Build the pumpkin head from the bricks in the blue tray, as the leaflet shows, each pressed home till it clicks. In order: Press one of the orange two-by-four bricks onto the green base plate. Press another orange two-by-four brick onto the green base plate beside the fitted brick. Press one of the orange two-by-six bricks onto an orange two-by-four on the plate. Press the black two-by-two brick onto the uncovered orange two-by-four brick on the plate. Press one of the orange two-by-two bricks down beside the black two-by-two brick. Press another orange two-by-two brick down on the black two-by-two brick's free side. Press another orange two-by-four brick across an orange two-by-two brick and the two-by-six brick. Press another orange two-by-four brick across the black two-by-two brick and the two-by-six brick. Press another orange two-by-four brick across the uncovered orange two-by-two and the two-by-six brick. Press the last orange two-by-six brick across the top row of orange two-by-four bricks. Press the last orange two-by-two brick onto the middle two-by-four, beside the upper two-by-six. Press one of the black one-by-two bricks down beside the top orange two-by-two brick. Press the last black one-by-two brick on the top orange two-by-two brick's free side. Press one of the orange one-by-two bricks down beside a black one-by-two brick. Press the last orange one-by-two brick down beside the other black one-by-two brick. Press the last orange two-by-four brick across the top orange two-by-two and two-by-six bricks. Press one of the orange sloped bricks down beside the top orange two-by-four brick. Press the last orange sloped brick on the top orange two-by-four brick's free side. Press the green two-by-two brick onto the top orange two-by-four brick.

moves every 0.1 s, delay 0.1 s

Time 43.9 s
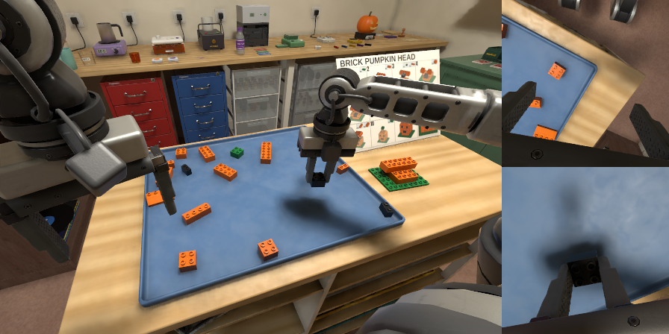C538 R542595351500600500600500502031e599540310 L460563291500600500416500445110e401525252

R551498515500495500500
R551498515500496500500
R551498515500496500500
R552498515500495499500
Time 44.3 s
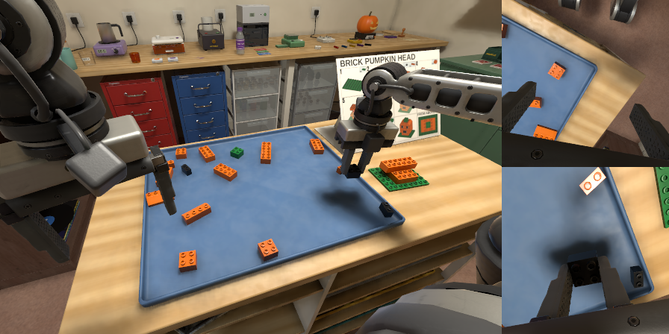C538 R564594358500600500600500509031e607534300 L460563291500600500416500445110e401525252

R551498515500495499500
R551498515501495499500e505500493
R552498515501495500500
R551499515500496500500
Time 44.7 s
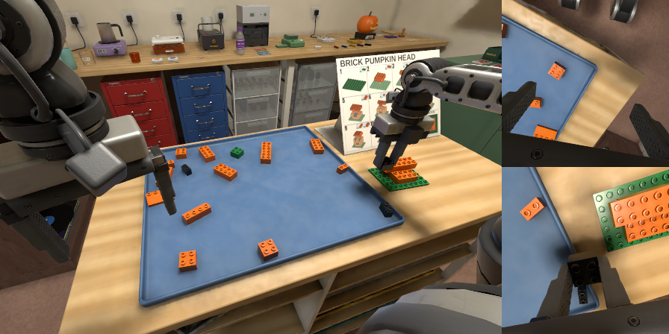C538 R587593364500600500599500516031e609532296 L460563291500600500416500445110e401525252

R546502514500496499500
R539505512500496499500
R525509508
R511512504
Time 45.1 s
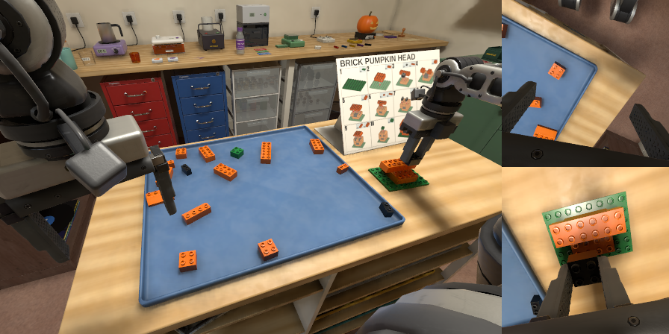C538 R606594370500600500598500521031e608533297 L460563291500600500416500445110e401525252

R503509501
hold
hold
R499505500500499500500
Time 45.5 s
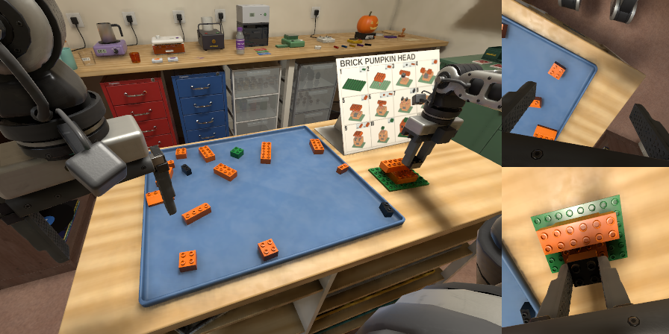C538 R608597370501600500598499521031e608534298 L460563291500600500416500445110e401525252

R499511500499499501500
R499513500
R499513501500500500500
R499510501
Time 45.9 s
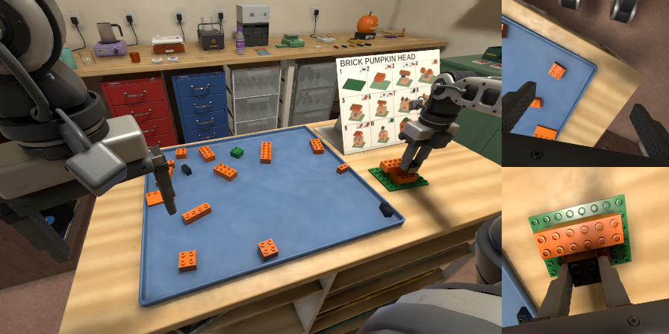C538 R607602370500600499597500522031e607534299 L460563291500600500416500445110e401525252

R500507501
R500504500
R500504500
R500506500
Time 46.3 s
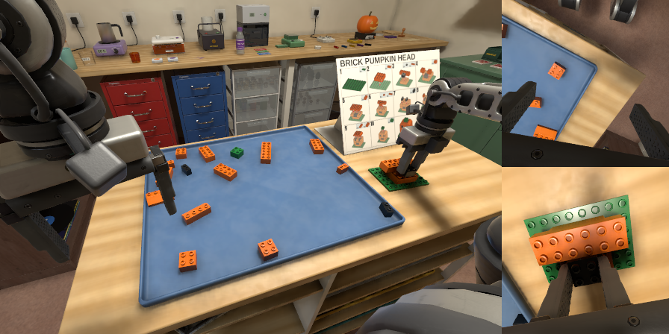C538 R607605370500600499598500522031e607535300 L460563291500600500416500445110e401525252

R500509499
R500512499
R500514498
R500515498
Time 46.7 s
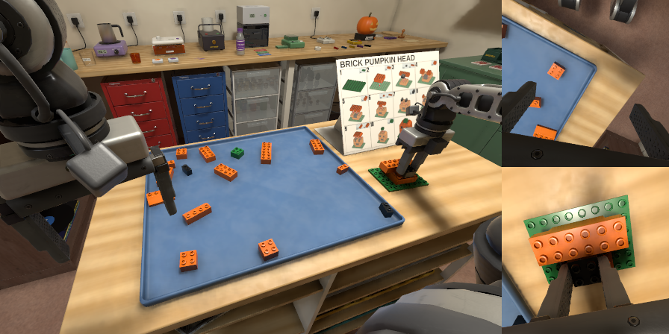C538 R608605371501600501598499522031e607535301 L460563291500600500416500445110e402525253

R500514498
R500510499
R500506500
R500505500
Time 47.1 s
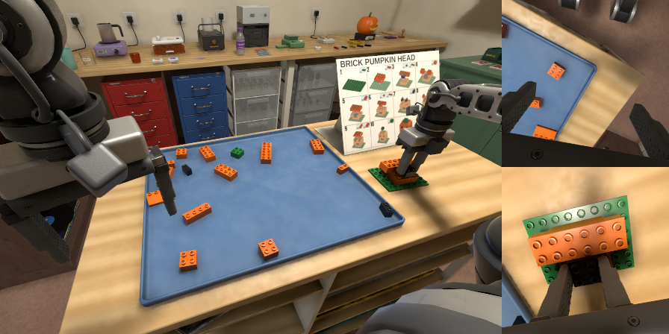C538 R608605371501600500598499522031e607535300 L460563291500600500416500445110e402525253

hold
hold
hold
R500501500500500500510
R500501500500500500509
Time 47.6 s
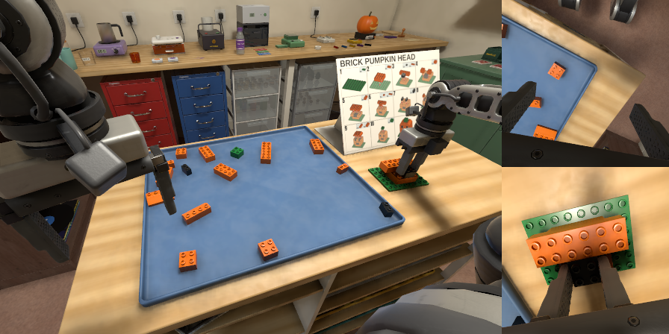C538 R607606370500600500598500522033e607535300 L460563291500600500416500445110e401525253

R500501500
hold
R500496500
R500489500
R500484500
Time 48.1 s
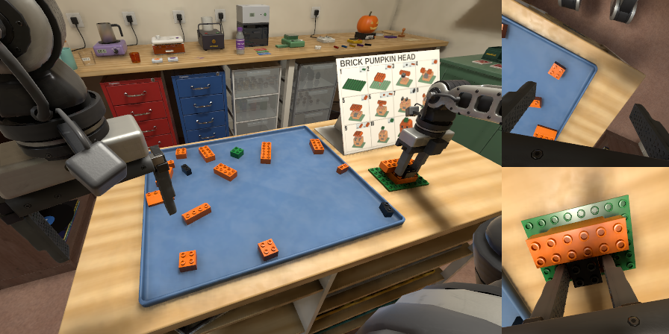C538 R607605370500600499598500522040e607535300 L460563291500600500416500445110e401525252

R500484500
R500488501
R500494500
hold
